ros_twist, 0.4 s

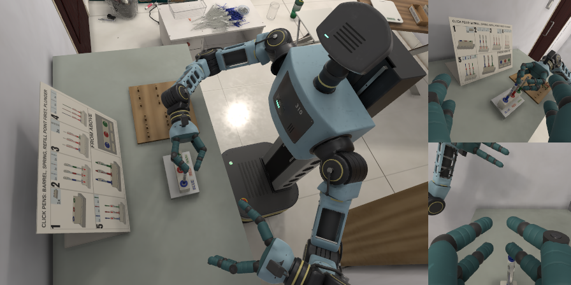R 468 111 202, 1 99 -17, 100 0 1, 16, tips 18 -16 131, 19 16 131, -19 15 131, -19 -16 131. L 432 321 307, 61 -73 -30, -66 -68 32, 112, tips 19 66 131, 19 -66 131, -19 -66 131, -19 66 131. Base. Camera 556 362 875, -23 -41 -88, -96 27 12

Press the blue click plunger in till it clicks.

right_twist: {linear: {x: 0.001, y: -0.014, z: 0.050}, angular: {x: 0.00, y: 0.00, z: 0.00}}
right_gripper: {position: 0.016}
right_thumb: {thumb_x: 0.000, thumb_y: 0.000, thumb_z: 0.000}
right_index: {index_x: 0.000, index_y: 0.000, index_z: 0.000}
right_middle: {middle_x: 0.000, middle_y: 0.004, middle_z: 0.001}
right_ring: {ring_x: 0.000, ring_y: 0.000, ring_z: 0.000}
left_twist: {linear: {x: 0.001, y: 0.000, z: -0.001}, angular: {x: 0.00, y: 0.00, z: 0.00}}
left_gripper: {position: 0.112}
left_thumb: {thumb_x: 0.000, thumb_y: 0.000, thumb_z: 0.000}
left_index: {index_x: 0.000, index_y: 0.000, index_z: 0.000}
left_middle: {middle_x: 0.000, middle_y: 0.000, middle_z: 0.000}
left_ring: {ring_x: 0.000, ring_y: 0.000, ring_z: 0.000}
cmd_vel: {linear: {x: 0.000, y: 0.000}, angular: {z: 0.000}}
